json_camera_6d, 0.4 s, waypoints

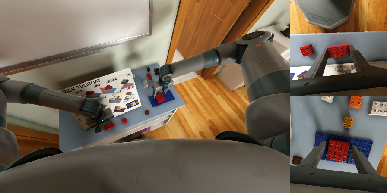R 108 -15 787, -3 43 90, 92 -34 19, 77. L -235 191 680, 3 54 84, -88 42 -24, 62. Base. Head -5 61. Camera 724, 0 -49 -87
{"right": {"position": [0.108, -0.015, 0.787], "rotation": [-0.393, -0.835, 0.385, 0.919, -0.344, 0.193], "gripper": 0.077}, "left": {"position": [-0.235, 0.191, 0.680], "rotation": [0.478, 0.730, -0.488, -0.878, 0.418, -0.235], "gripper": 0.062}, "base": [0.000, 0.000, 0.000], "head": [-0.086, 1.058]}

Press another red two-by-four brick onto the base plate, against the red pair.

{"right": {"position": [0.086, -0.083, 0.806], "rotation": [-0.797, -0.547, 0.257, 0.604, -0.705, 0.372], "gripper": 0.088}, "left": {"position": [-0.147, 0.123, 0.677], "rotation": [0.795, 0.501, -0.342, -0.605, 0.694, -0.391], "gripper": 0.052}, "base": [0.000, 0.000, 0.000], "head": [-0.085, 1.058]}
